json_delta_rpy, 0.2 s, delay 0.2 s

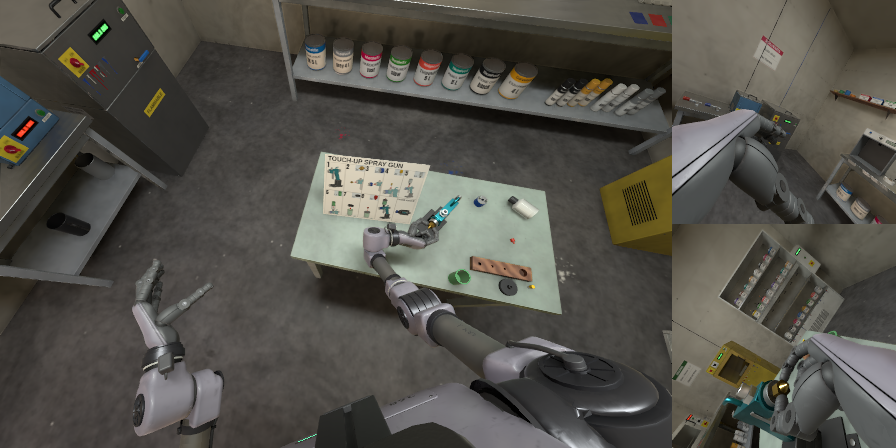R 382 -441 191, 39 -92 1, -91 -39 -11, 9, tips 15 28 109, 22 60 110, 5 44 74, -11 40 66, -27 38 59. L 383 286 451, 78 -52 -36, -61 -76 -22, 96, tips 15 12 123, 26 -105 124, 5 -106 125, -16 -106 122, -40 -102 103. Base. Head -18 69. Camera 213 -17 958, 34 -11 -93, -31 -95 0

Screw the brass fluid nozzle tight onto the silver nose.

{"right": {"position": {"x": 1.0, "y": -0.4, "z": 0.0}, "rotation": {"roll": 10.2, "pitch": -20.2, "yaw": -1.8}, "grip": 0.00, "thumb": {"thumb_x": 0.0, "thumb_y": 3.2, "thumb_z": -1.2}, "index": {"index_x": -0.1, "index_y": -2.5, "index_z": -1.1}, "middle": {"middle_x": 0.0, "middle_y": 0.0, "middle_z": -1.0}, "ring": {"ring_x": 0.0, "ring_y": 0.0, "ring_z": -1.0}, "little": {"little_x": 0.1, "little_y": -0.3, "little_z": -2.9}}}
